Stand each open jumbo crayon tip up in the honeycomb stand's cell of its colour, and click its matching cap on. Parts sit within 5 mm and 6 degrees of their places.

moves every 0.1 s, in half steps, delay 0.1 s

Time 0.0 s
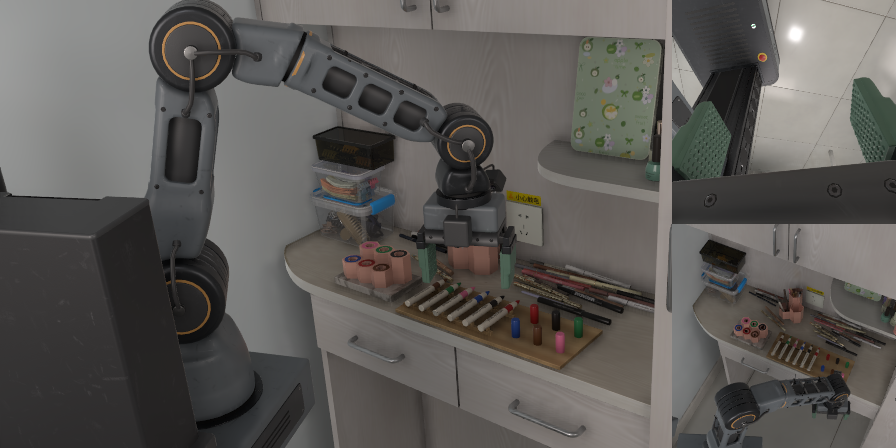C522 R533621494501600500593499463094e457534488

hold
B505500500
B517500500
B533500500
B547500499
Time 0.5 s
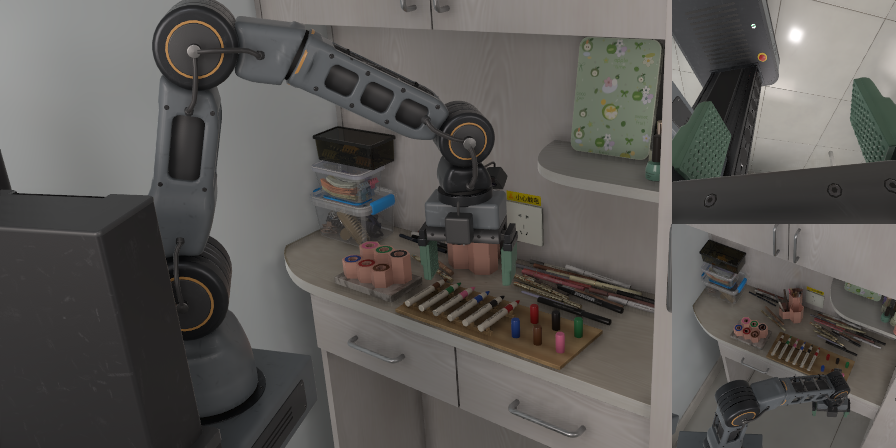C522 R534621498501600501593499463094e458534491

B555500499
B555500499
B548500499
B536500499
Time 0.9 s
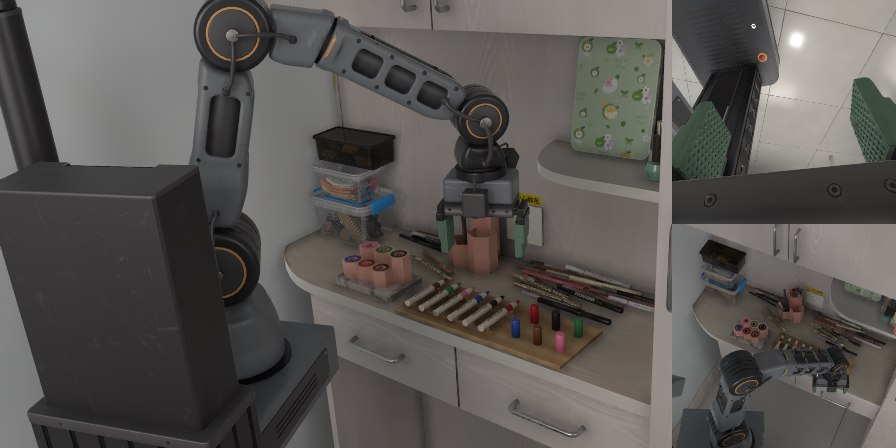C522 R543621519501600500593499463094e466534510

B520500499
hold
hold
hold
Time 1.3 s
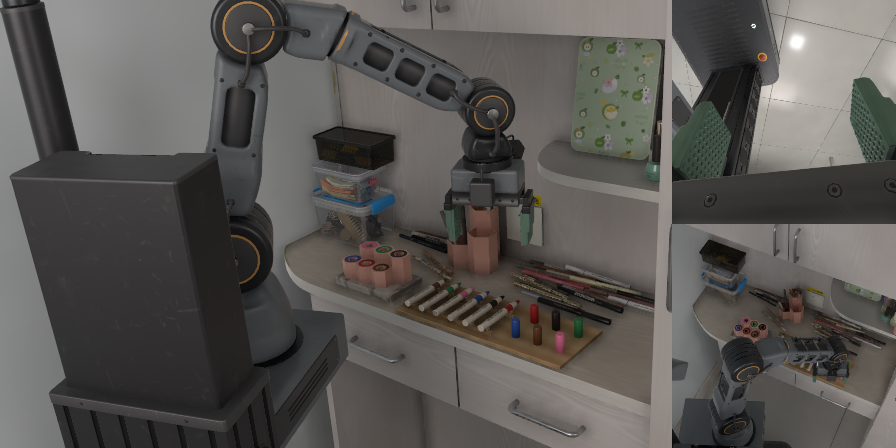C522 R545621525501600500593499463094e469534520

hold
hold
hold
hold
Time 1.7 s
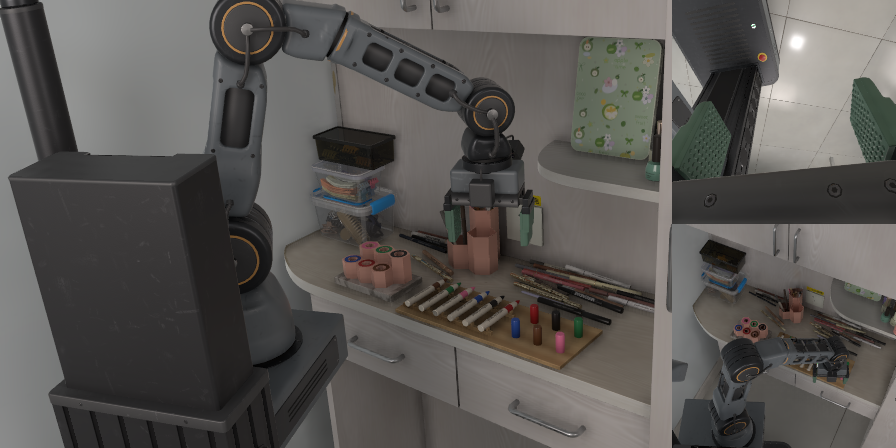C522 R545621525501600500593499463094e469534519

R497516517498500500460
R494534534496502501460
R490556555493506504460
R488566564487510507500
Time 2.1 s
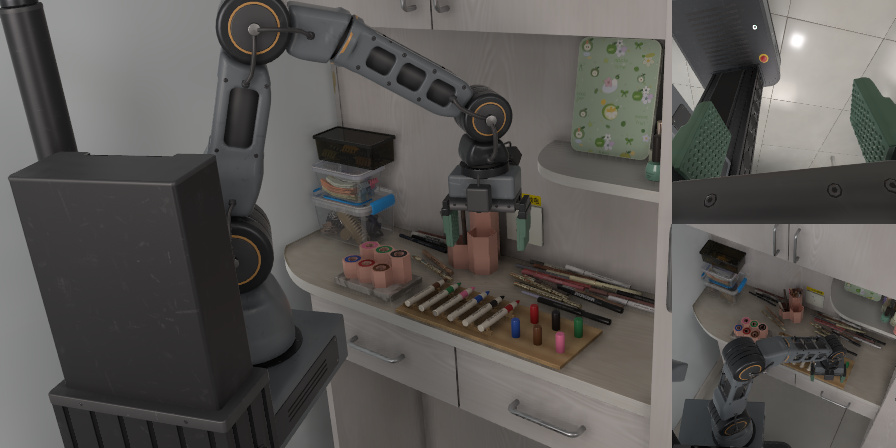C522 R545626530500600498592499462094e471534520

R487572568479514508500
R487570566473516509500
R487568566472518512500
R486566564472520512460
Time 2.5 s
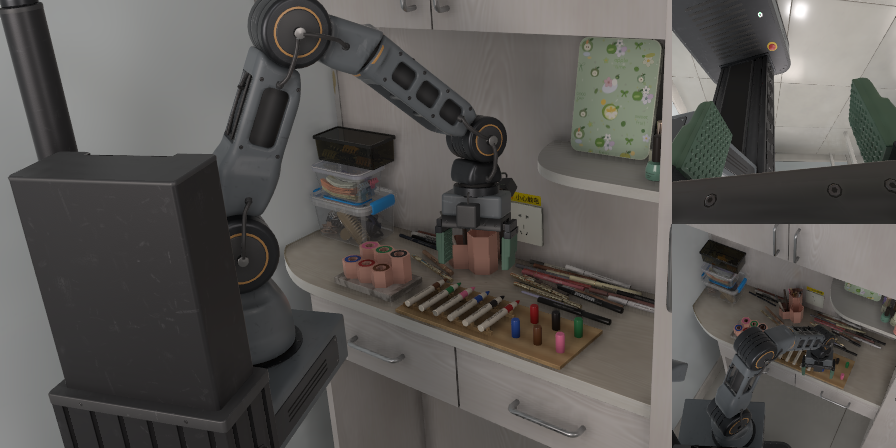C522 R542641544493598483588498453087e481538528

R486566564472520512460
R486566562471518510460
R488564564472518512460
R492564565472518512467
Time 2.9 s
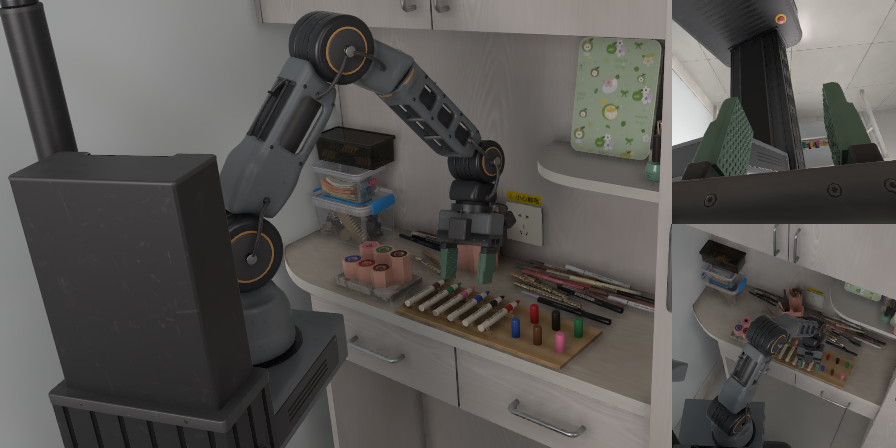C522 R539655557481591464581494442051e494549542

R499564567472520512500
R506564570471518510500
R518560572477516509500
R529556572483512507500
